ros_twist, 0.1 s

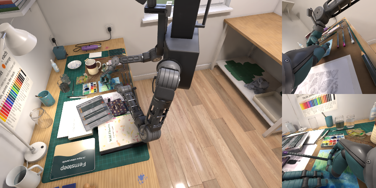R 554 -31 760, -25 67 -70, 94 33 -1, 0, tips 16 36 106, 20 52 108, 6 45 63, -10 43 56. L 424 -3 726, 19 -18 -97, -71 66 -26, 21, tips 55 -104 75, 24 -133 108, 5 -146 109, -15 -135 107. Base. Camera 23 804 1678, 18 -64 -75, -98 -22 -5

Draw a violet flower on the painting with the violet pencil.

right_twist: {linear: {x: 0.022, y: -0.008, z: -0.002}, angular: {x: 0.00, y: 0.00, z: 0.00}}
right_gripper: {position: 0.000}
right_thumb: {thumb_x: 0.000, thumb_y: 0.000, thumb_z: 0.000}
right_index: {index_x: 0.000, index_y: 0.000, index_z: 0.000}
right_middle: {middle_x: 0.000, middle_y: 0.000, middle_z: 0.000}
right_ring: {ring_x: 0.000, ring_y: 0.000, ring_z: 0.000}
left_twist: {linear: {x: 0.000, y: 0.000, z: 0.000}, angular: {x: 0.00, y: 0.00, z: 0.00}}
left_gripper: {position: 0.006}
left_thumb: {thumb_x: 0.000, thumb_y: 0.000, thumb_z: 0.000}
left_index: {index_x: 0.000, index_y: 0.000, index_z: 0.000}
left_middle: {middle_x: 0.000, middle_y: 0.000, middle_z: 0.000}
left_ring: {ring_x: 0.000, ring_y: 0.000, ring_z: 0.000}
cmd_vel: {linear: {x: 0.000, y: 0.000}, angular: {z: 0.00}}
